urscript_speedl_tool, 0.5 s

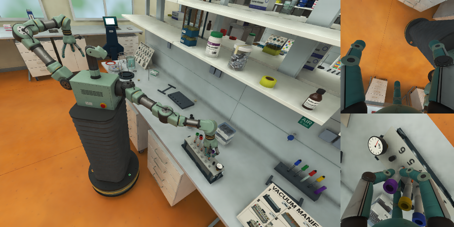R 371 851 614, 28 94 -18, -69 33 65, 13, tips 0 -14 145, 13 7 146, -13 8 146. L -754 536 1301, 0 100 0, 100 0 -8, 142, tips 0 82 147, 71 -41 147, -71 -41 147. Base. Camera 1903, 7 64 76, 99 -11 0

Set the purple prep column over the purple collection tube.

speedl(in_tool([0.000, 0.000, 0.000, 0.00, 0.00, 0.00]), a=5) # right
rq_move(221) # right
set_thumb([0.000, -0.019, 0.006]) # right
set_index([0.028, 0.017, 0.013]) # right
set_middle([-0.030, 0.014, 0.012]) # right
speedl(in_tool([0.000, 0.000, 0.000, 0.00, 0.00, 0.00]), a=5) # left
rq_move(0) # left
set_thumb([0.000, 0.000, 0.000]) # left
set_index([0.000, 0.000, 0.000]) # left
set_middle([0.000, 0.000, 0.000]) # left
set_base([0.000, 0.000, 0.000])
